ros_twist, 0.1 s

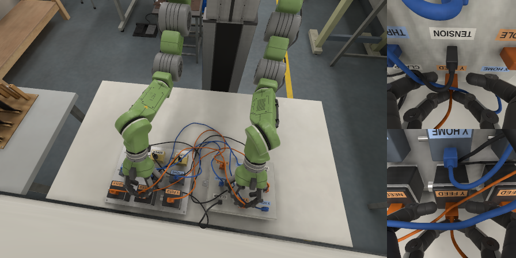R 787 -247 934, 53 -1 -85, 0 100 -1, 36, tips 18 -26 131, 18 26 131, -18 8 143, -18 -7 143. L 770 96 920, 53 -1 -85, 1 100 0, 36, tips 18 26 130, 18 -26 131, -18 -9 144, -18 8 143. Base. Camera 864 -43 1580, -46 -9 -89, -14 99 -3

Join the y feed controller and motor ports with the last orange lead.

right_twist: {linear: {x: 0.004, y: 0.002, z: 0.044}, angular: {x: 0.00, y: 0.00, z: 0.00}}
right_gripper: {position: 0.036}
right_thumb: {thumb_x: 0.000, thumb_y: 0.000, thumb_z: 0.000}
right_index: {index_x: 0.000, index_y: 0.000, index_z: 0.000}
right_middle: {middle_x: 0.000, middle_y: 0.000, middle_z: 0.000}
right_ring: {ring_x: 0.000, ring_y: 0.000, ring_z: 0.000}
left_twist: {linear: {x: -0.001, y: 0.001, z: 0.038}, angular: {x: 0.00, y: 0.00, z: 0.00}}
left_gripper: {position: 0.036}
left_thumb: {thumb_x: 0.000, thumb_y: 0.000, thumb_z: 0.000}
left_index: {index_x: 0.000, index_y: 0.000, index_z: 0.000}
left_middle: {middle_x: 0.000, middle_y: 0.000, middle_z: 0.000}
left_ring: {ring_x: 0.000, ring_y: 0.000, ring_z: 0.000}
cmd_vel: {linear: {x: 0.000, y: 0.000}, angular: {z: 0.00}}
